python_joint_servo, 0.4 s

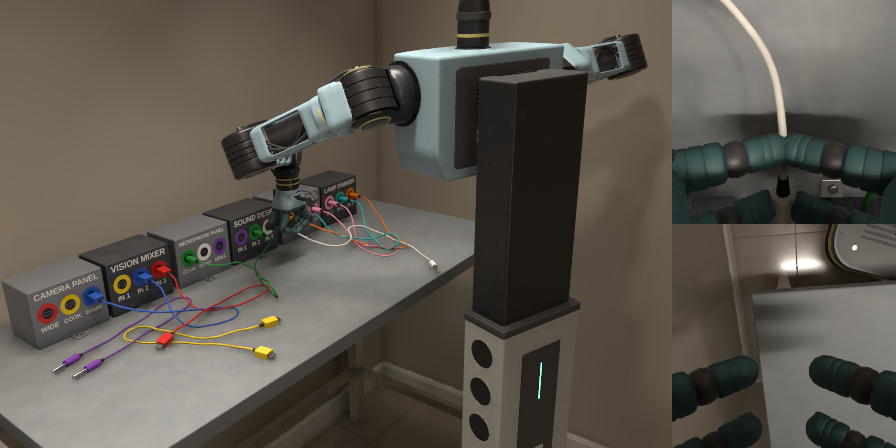R joints 32 96 -55 128 80 -69 -69, 330 -370 141, 0 0 -100, -25 97 0, 24, tips 19 -20 109, 19 20 109, -19 20 109, -19 -20 109. L joints 60 39 -80 85 67 -78 -26, 498 189 57, 0 0 -100, -31 95 0, 0, tips 19 5 107, 19 -5 107, -19 -11 108, -19 11 107. Torso joints 833. Base. Camera -907 904 641, 81 -49 -33, -53 -85 -4
right.servo_j([0.561, 1.673, -0.955, 2.229, 1.398, -1.207, -1.207])
right.gripper.move(0.024)
right.move_thumb(0.019, -0.020, 0.109)
right.move_index(0.019, 0.020, 0.109)
right.move_middle(-0.019, 0.020, 0.109)
right.move_ring(-0.019, -0.020, 0.109)
left.servo_j([1.044, 0.675, -1.402, 1.479, 1.173, -1.369, -0.447])
left.gripper.move(0.000)
left.move_thumb(0.019, 0.005, 0.107)
left.move_index(0.019, -0.005, 0.107)
left.move_middle(-0.019, -0.011, 0.108)
left.move_ring(-0.019, 0.011, 0.107)
torso.move(0.833)
base.move(0.000, 0.000, 0.000)

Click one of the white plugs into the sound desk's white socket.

right.gripper.move(0.025)
left.servo_j([1.047, 0.660, -1.402, 1.428, 1.154, -1.338, -0.485])
left.move_thumb(0.019, -0.009, 0.093)
left.move_index(0.019, 0.015, 0.085)
left.move_middle(-0.019, 0.010, 0.086)
left.move_ring(-0.019, -0.010, 0.086)
